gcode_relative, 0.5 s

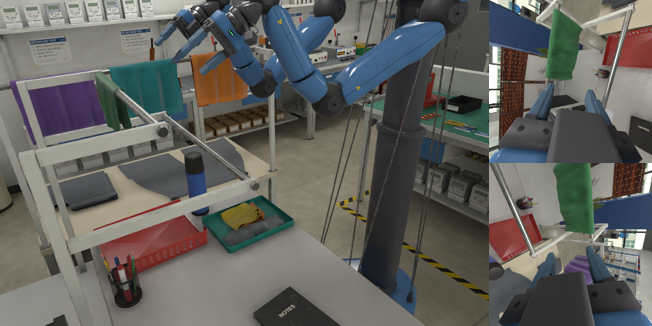R 694 -224 676, 81 1 -59, 59 1 81, 60. L 691 -21 677, 77 -25 -58, -60 0 -80, 61. Base. Camera 1033 823 834, -43 -78 -45, -86 50 -5

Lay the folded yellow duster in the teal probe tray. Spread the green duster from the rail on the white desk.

T1 G91 G1 X48.4 Y0.5 Z3.4 A0.4 B4.1 C0.0 S59.5
T2 G91 G1 X46.7 Y2.4 Z-0.5 A-0.3 B2.1 C0.0 S61.0
